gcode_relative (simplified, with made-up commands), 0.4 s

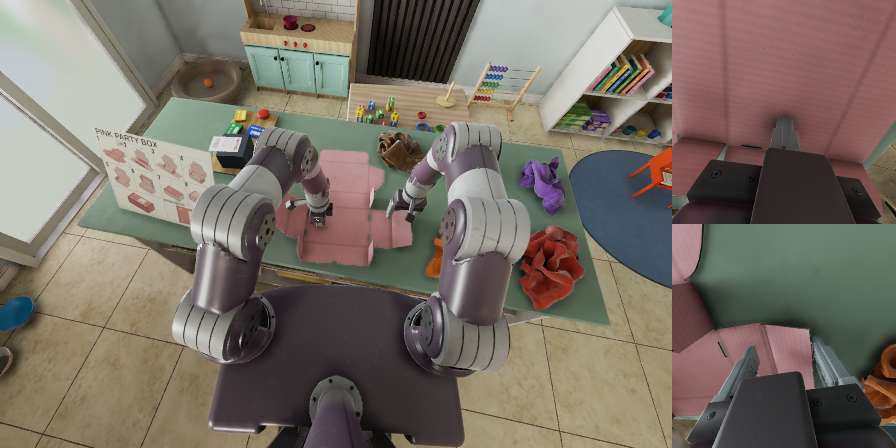R 479 -204 37, 0 7 -100, -3 -100 -7, 76. L 447 83 15, 0 1 -100, -100 3 0, 0. Base. Head 3 62. Camera 3 4 843, 47 2 -88, 5 -100 0

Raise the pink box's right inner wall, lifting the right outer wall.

T1 G91 G1 X0.2 Y21.5 Z24.3 A-2.5 B0.0 C-0.1 S54.9
